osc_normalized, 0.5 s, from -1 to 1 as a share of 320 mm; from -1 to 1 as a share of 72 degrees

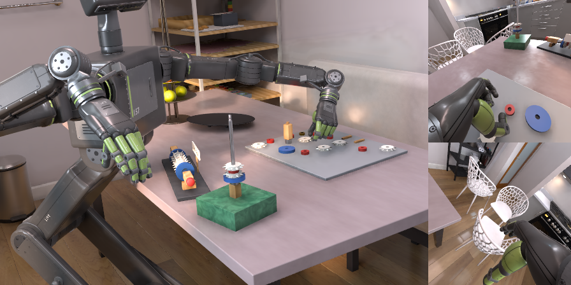R 299 -462 267, 0 0 -100, 94 -35 -1, 96, tips 15 -12 123, 21 106 124, 4 106 125, -13 107 122, -28 104 102. L 494 385 58, -40 -14 -90, -33 94 0, 22, tips 17 -21 107, 17 -73 107, 7 -44 74, -10 -40 66, -22 -39 60. Base. Camera 816 -1284 604, -35 89 -30, 93 35 -8

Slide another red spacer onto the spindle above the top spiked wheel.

[-0.001, 0.000, 0.000, 0.000, 0.000, 0.000, -1.00, 0.000, 0.000, 0.000, 0.000, 0.000, 0.000, 0.000, 0.000, 0.000, 0.000, 0.000, 0.000, 0.000, 0.000, 0.000, -0.056, -0.017, -0.089, 0.000, 0.000, 0.000, 0.53, 0.000, 0.000, 0.000, 0.000, 0.000, 0.000, 0.000, 0.000, 0.000, 0.000, 0.000, 0.000, 0.000, 0.000, 0.000, 0.000, 0.000, 0.000]
